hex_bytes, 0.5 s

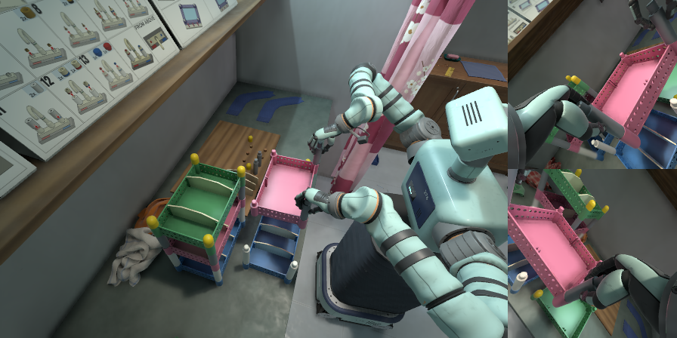R 244 595 598, 0 100 0, -99 0 13, 16, tips 12 25 104, 20 53 105, 5 53 106. L 167 596 369, -16 98 13, 78 21 -59, 16, tips 13 -23 104, 14 -53 106, 4 -50 104. Base. Camera 935, 2 76 65, 100 -3 0

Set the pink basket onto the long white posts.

CC383B8A07FE8007E7FDD8008008008008008008008008003C7A4D827800800800FEB7F28047FD80281D7F18087EC810800800800
